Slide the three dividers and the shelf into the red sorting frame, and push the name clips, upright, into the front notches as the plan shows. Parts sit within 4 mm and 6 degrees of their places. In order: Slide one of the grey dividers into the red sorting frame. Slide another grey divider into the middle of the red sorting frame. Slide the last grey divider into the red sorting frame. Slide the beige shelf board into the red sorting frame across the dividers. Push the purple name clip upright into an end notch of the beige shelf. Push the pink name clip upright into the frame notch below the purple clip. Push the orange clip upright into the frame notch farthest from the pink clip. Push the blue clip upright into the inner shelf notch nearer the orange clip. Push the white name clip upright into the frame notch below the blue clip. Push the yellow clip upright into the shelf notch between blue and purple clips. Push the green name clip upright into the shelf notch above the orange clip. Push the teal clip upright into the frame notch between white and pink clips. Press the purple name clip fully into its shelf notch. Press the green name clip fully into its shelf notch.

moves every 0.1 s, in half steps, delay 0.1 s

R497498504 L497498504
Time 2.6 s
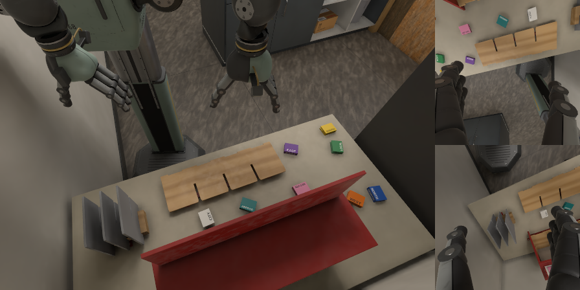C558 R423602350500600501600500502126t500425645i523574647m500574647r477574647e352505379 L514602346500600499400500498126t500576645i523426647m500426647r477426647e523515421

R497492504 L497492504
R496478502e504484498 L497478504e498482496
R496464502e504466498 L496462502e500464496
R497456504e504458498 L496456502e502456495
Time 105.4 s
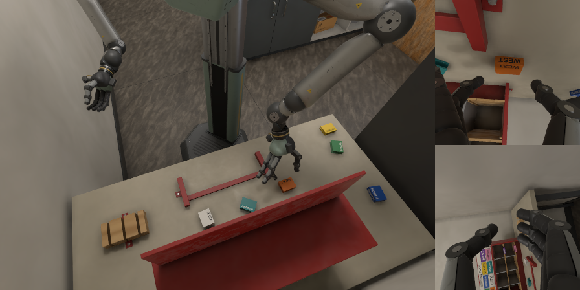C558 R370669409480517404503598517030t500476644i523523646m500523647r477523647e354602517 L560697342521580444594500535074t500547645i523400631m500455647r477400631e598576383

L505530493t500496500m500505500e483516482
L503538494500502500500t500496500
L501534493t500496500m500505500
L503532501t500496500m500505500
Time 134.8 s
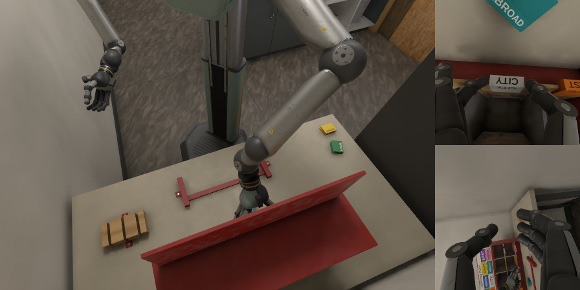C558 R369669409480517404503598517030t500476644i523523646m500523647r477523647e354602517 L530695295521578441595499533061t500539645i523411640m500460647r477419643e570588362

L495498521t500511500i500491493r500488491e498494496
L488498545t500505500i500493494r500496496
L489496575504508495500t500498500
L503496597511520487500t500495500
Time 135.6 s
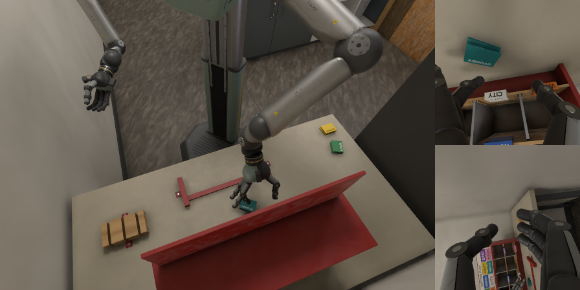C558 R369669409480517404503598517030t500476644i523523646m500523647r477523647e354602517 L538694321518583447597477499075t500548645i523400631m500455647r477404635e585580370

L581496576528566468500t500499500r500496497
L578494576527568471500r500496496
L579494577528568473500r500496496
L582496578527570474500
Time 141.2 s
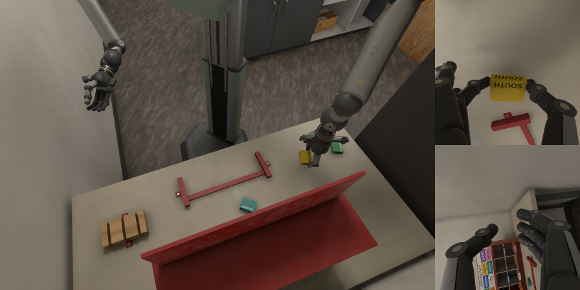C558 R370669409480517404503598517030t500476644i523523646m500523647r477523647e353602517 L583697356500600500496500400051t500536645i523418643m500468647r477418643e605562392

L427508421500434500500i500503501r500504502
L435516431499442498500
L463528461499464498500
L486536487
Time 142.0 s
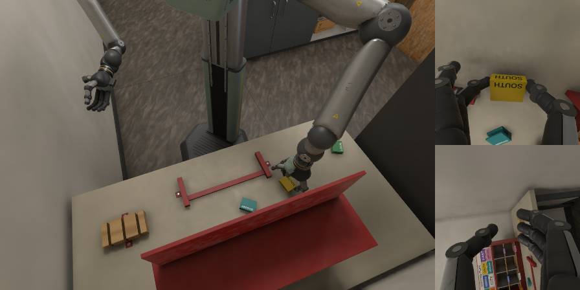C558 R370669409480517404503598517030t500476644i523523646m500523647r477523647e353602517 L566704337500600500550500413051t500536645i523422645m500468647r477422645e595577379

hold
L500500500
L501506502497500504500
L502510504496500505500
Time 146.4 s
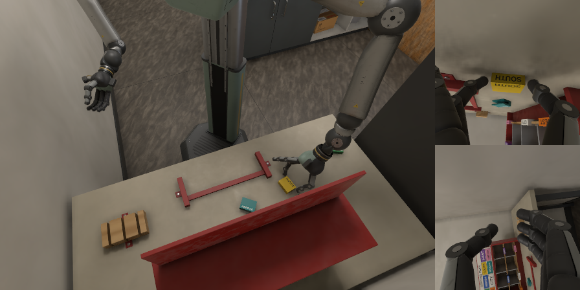C558 R370669408480517404503598517030t500476644i523523646m500523647r477523647e354602517 L568708338454585474550501413061t500541645i523399631m500462647r477397629e600575386

Lt500495500m500505500
Lt500495500m500505500
Lt500499499m500503499
L499494503t500496499i500500499m500508498r500503503
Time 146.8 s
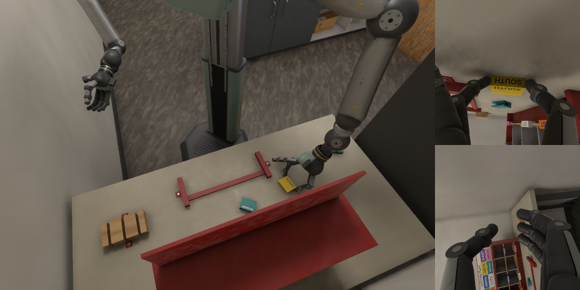C558 R370669409480517404503598517030t500476644i523523646m500523647r477523647e354602517 L568708338454585474550500413053t500537645i523399631m500466647r477397629e600575386

L499474503t500492499i500503503m500513497r500506505
L497452499500498500500t500491499i500506505m500514497r500506505
L479434491503488496500t500490498i500507505r500506505
L455426481506476494500i500507505m500514497r500506505
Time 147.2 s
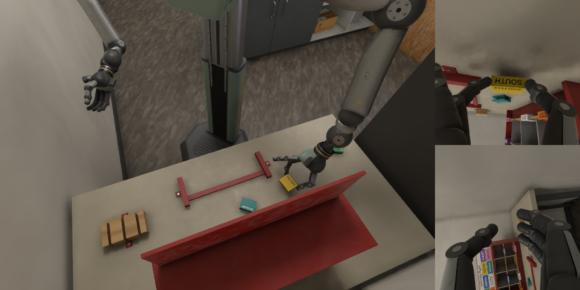C558 R370669408480517404503598517030t500476644i523523646m500523647r477523647e354602517 L567700337456586473553501415051t500537645i523405636m500468646r477403634e603568389

L425436468508462493500i500506504r500507505
L403454457511450491500i500507504r500507505
L391460451511444491500t500491499i500506504r500506504
L390460449507442492500i500506504r500506504
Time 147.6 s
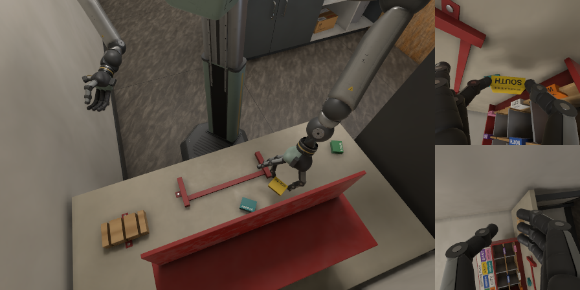C558 R370669409479517404503598517030t500476644i523523646m500523647r477523647e354602517 L548689329471590466579502439051t500536645i523413641m500468646r477411640e603566388

L391460451503442494500i500505503
L394462453502442495500i500502501
L394462453497442495500e422556420
L393462451495442496500i500501500e397550408
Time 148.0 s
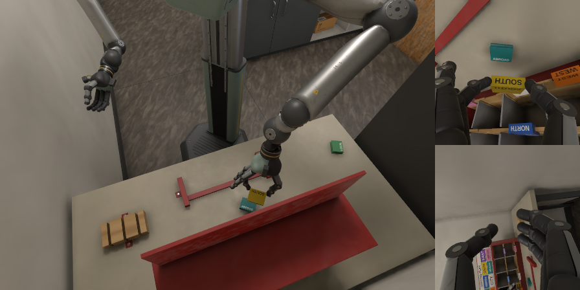C558 R370669408480517404503598517030t500476644i523523646m500523647r477523647e354602517 L527681319489591460596500473051t500536645i523417643m500468646r477415642e595574379

L394460449492442498500e377548410
L397462450489442497500
L402466451487444498500i500503501
L413470450486450499500e352520442
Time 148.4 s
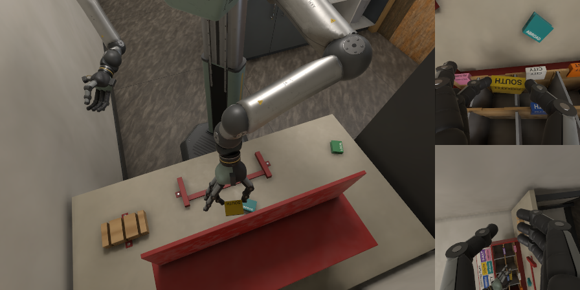C558 R369669408479517404503598517030t500476644i523523646m500523647r477523647e354602517 L502672306511587452598499520051t500536645i523419644m500468646r477415642e562586358

L454484454490470499500i500503501e406496465
L491494459496488500500e460490485
L510500476498496501500
hold
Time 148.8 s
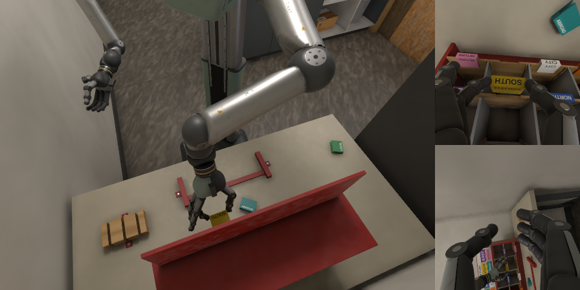C558 R369669409480517404503598517030t500476644i523523646m500523647r477523647e353602517 L496670298518585450594500534051t500536645i523422645m500468646r477415642e550585353

hold
hold
L505500493491508496500
L511498483483514494500
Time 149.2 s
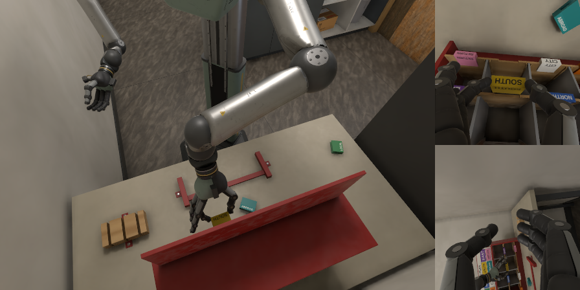C558 R369669409480517404503598517030t500476644i523523646m500523647r477523647e354602517 L496670296518583448595500532051t500536645i523422645m500468646r477415642e551585353

L519496472486512496500
L520496462
L520498462
L513498470
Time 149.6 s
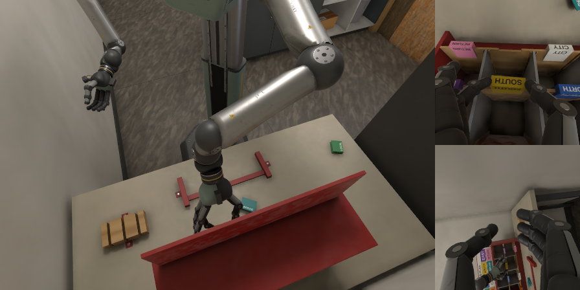C558 R370669409480517404503598517030t500476644i523523646m500523647r477523647e353602517 L500670289517580442596500527051t500536645i523422645m500468646r477415642e554585354

L510498485
L508498498498498501500
L505498497498492501500
L501498493500486500500
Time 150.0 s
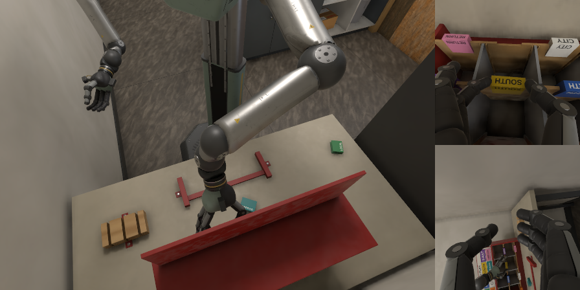C558 R369669409480517404503598517030t500476644i523523646m500523647r477523647e353602517 L502670286518580442596501530051t500536645i523422645m500468646r477415642e554584354

hold
hold
L503498501
L503498501
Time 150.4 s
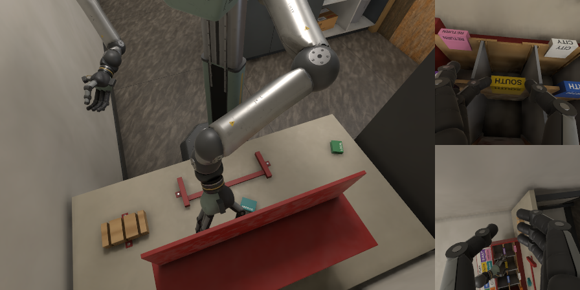C558 R369669409480517404503598517030t500476644i523523646m500523647r477523647e354602517 L502670285520580443594500534051t500536645i523422645m500468646r477415642e552585354

hold
Lt500493499m500511498
Lt500498500m500504500
L501498502t500501500m500499500
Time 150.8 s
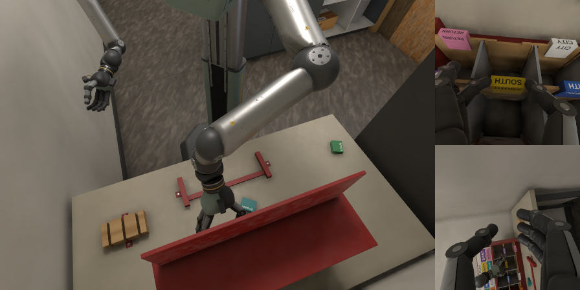C558 R369669409480517404503598517030t500476644i523523646m500523647r477523647e353602517 L502670285520580443594500534052t500537645i523422645m500467646r477415642e552585354

hold
Lt500501500m500499500
Lt500501500m500499500
Lt500503500m500497500
Lt500507500i500492496m500493500r500494496
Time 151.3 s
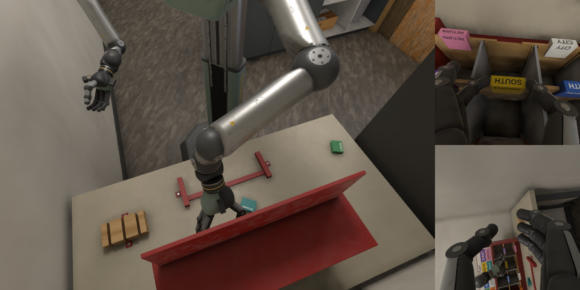C558 R369669409480517404503598517030t500476644i523523646m500523647r477523647e354602517 L502670285520580443594500534055t500538645i523422645m500465647r477415642e552585354

Lt500512500i500484491m500490500r500491494
L502500504t500512499i500483490r500487491
L499498507t500510499i500485490r500488491
L493498524t500502500i500490492
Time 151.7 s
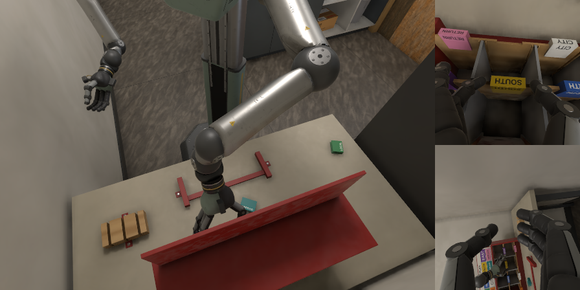C558 R369669409480517404503598517030t500476644i523523646m500523647r477523647e354602517 L502670285520580443594500534073t500547645i523409638m500457647r477407637e552585354

L487498546t500497500i500493495r500495495
L495502574504504495500
L512506592510512492500r500498498e519498505
L552512586514524488500i500499499r500498498
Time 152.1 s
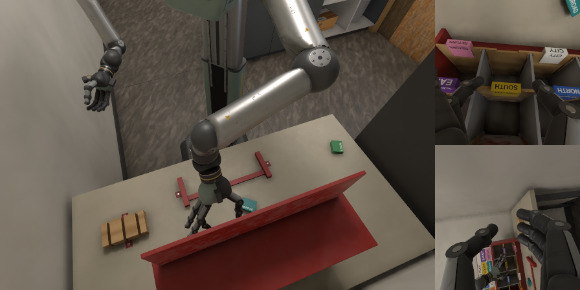C558 R369669409480517404503598517030t500476644i523523646m500523647r477523647e354602517 L500670294520580444595499532075t500548645i523398630m500455647r477401632e552586354

L587516571520534482500
L605520566522538481500
L605518563523538483500
L604520564523540483500r500497498
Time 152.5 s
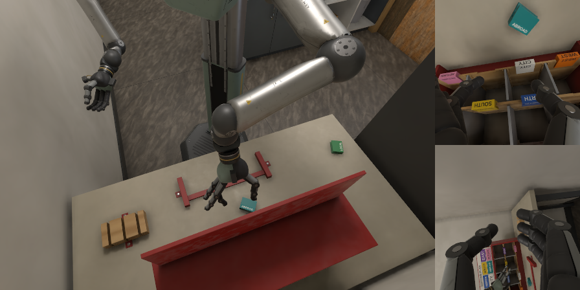C558 R370669409480517404503598517030t500476644i523523646m500523647r477523647e354602517 L518674313517585451598483505074t500547645i523398629m500455647r477402633e575581363

L601518563522540486500
L602518565522542486500r500496496
L598518562520542487500r500497497
L601520563521542488500
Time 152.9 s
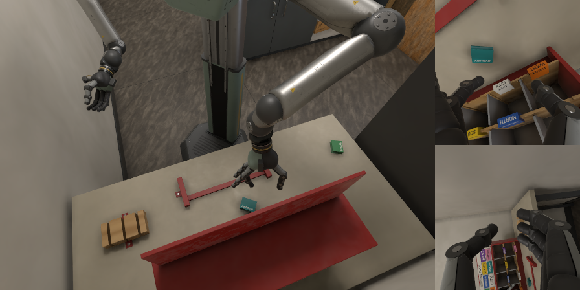C558 R370669409480517404503598517030t500476644i523523646m500523647r477523647e354602517 L538678324515590459594474476074t500547645i523397629m500455647r477400631e590575373

L603518562521542488500
L604518564519544489500
L601518563518546492500
L600518561518544495500e537462562
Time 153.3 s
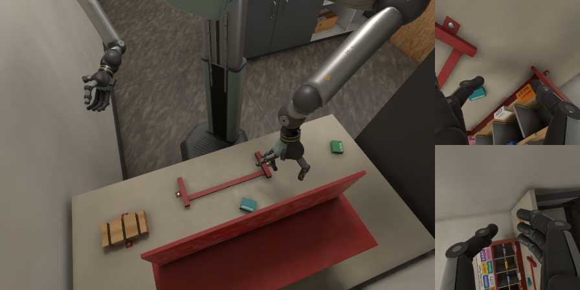C558 R370669409480517404503598517030t500476644i523523646m500523647r477523647e354602517 L563683339511595470575473440074t500547645i523397629m500455647r477398629e605563392

L600520561518544495500
L601520563518546495500
L601518563516546496500
L601518563516546496500
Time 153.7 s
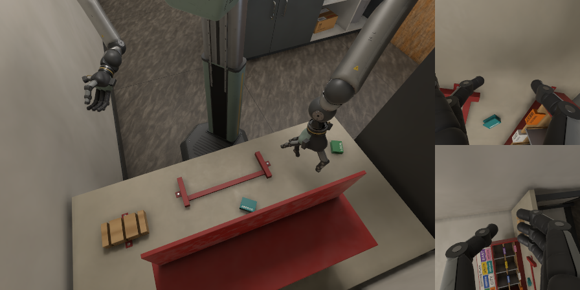C558 R370669409480517404503598517030t500476644i523523646m500523647r477523647e353602517 L582688351507598479554479418074t500547645i523397629m500455647r477398629e609557400

L598520562515546498500e506484519
L601520563516546500500e504486516
L603518562514546501500
L599520564514546501500
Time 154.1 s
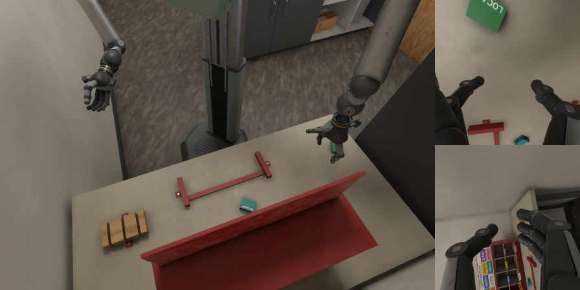C558 R370669408480517404503598517030t500476644i523523646m500523647r477523647e354602517 L604692364503599489522489403074t500547645i523397629m500455647r477398629e610552405

L592518559513542502500
L572514547510532501500
L550508532505522502500
L523502517503512501500
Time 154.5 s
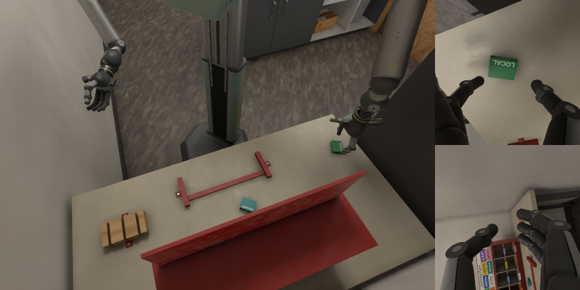C558 R370669408480517404503598517030t500476644i523523646m500523647r477523647e353602517 L625696377500600499490499400074t500547645i523397629m500455647r477398629e609553402

hold
L499498503
hold
L499502503t500498500m500502500
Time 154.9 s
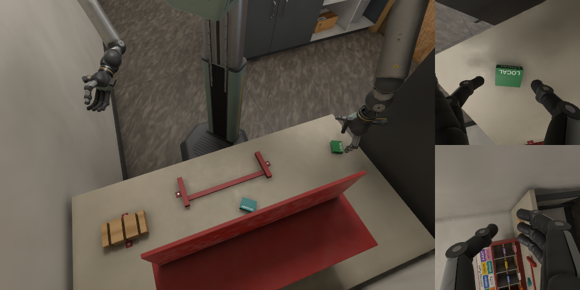C558 R370669408480517404503598517030t500476644i523523646m500523647r477523647e353602517 L627697378500600500487500401074t500547645i523397629m500455647r477398629e609554402

L498514501t500495500m500505500
L497528499
L498536501t500495500m500505500
L500536500t500495500m500505500
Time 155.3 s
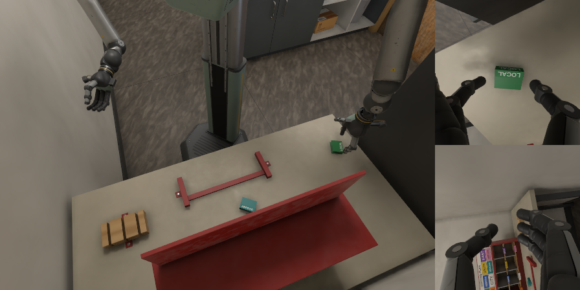C558 R370669409480517404503598517030t500476644i523523646m500523647r477523647e353602517 L626701377500600500487500401067t500543645i523397629m500459647r477398629e608558398

L499532503t500495500m500505500
L499526503t500495500m500505500
L499514503t500495500m500505500
Lt500495500m500505500
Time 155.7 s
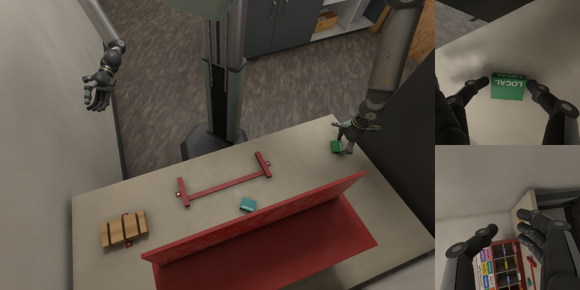C558 R370669408480517404503598517030t500476644i523523646m500523647r477523647e353602517 L626708377500600500487500401057t500539645i523397629m500464647r477398629e607563395

Lt500499500m500505500
Lt500498500i500501501m500504499
Lt500495499i500504504m500509498r500504503
L498494501t500491499i500506505m500513497r500506505
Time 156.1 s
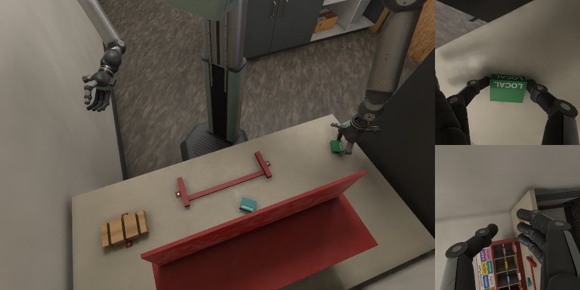C558 R370669409480517404503598517030t500476644i523523646m500523647r477523647e353602517 L626708377500600500487500401053t500537645i523398630m500467646r477398630e607564395

L501474502i500506505r500506505
L496452500500498500500t500490499i500506505m500513498r500506505
L472442486500480500500i500506505r500506505
L441444468500458500500i500507505r500507505
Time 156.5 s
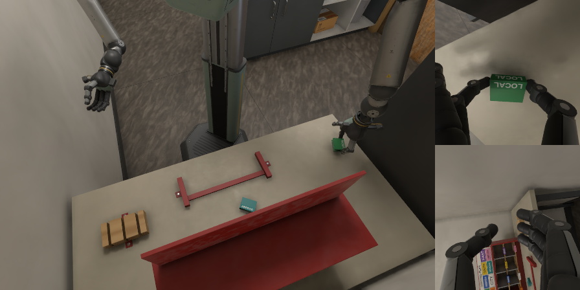C558 R370669408480517404503598517030t500476644i523523646m500523647r477523647e353602517 L626702377500600500489500401051t500536645i523404635m500467646r477405635e608559398

L415466453500436500500m500514497r500507504
L396490443500424500500r500507504
L388502438502418499500i500504502r500507504
L390502437502416499500i500505503r500507504
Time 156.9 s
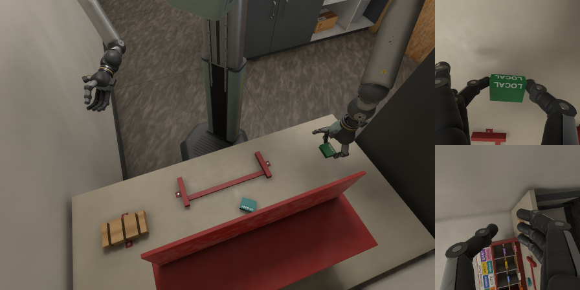C558 R370669409479517404503598517030t500476644i523523646m500523647r477523647e353602517 L606696366500600499538499408051t500536645i523411640m500467647r477413640e609555401

L391502439500416500500i500505503r500507504
L388500438500416500500i500505503
L392500441500418500500
L388500438500416500500
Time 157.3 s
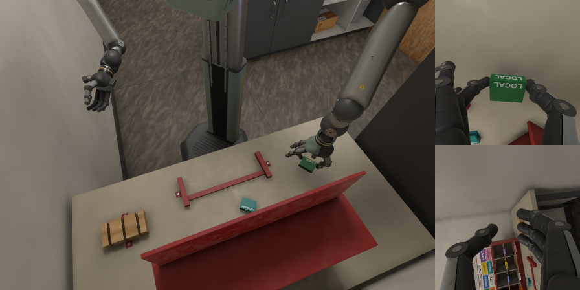C558 R370669408480517404503598517030t500476644i523523646m500523647r477523647e353602517 L582697352500600500585500447051t500536645i523417643m500467647r477420645e605563393

L388502438500416500500
L391502439500416500500
L395506442500420500500
L408514448500428500500e437542439
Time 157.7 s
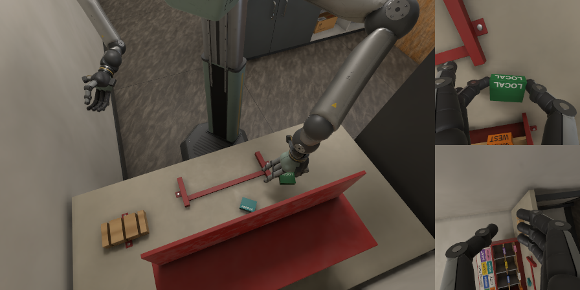C558 R370669408479517404503598517030t500476644i523523646m500523647r477523647e353602517 L555698337500600500599500514051t500536645i523418644m500467647r477421645e593576377

L442528470500454500500
L479536491
L500528504500496500500
hold
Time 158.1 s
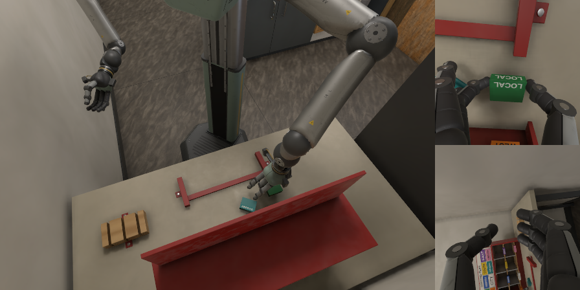C558 R369669408480517404503598517030t500476644i523523646m500523647r477523647e354602517 L547704333500600501594500534051t500536645i523418644m500467647r477421645e586581371

L501498502
hold
hold
hold
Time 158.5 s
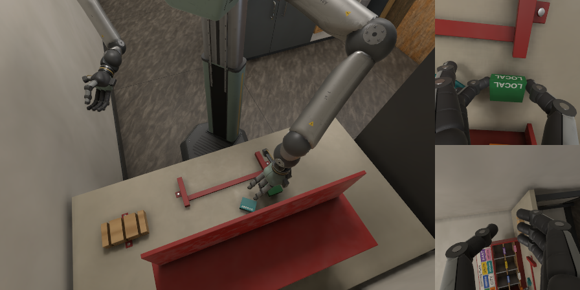C558 R370669409480517404503598517030t500476644i523523646m500523647r477523647e354602517 L547704333500600500594500534051t500536645i523418644m500467647r477421645e586581371

L502504504497500499500
L502512504495500498500
L502514504495500498500
L500512504495500498500
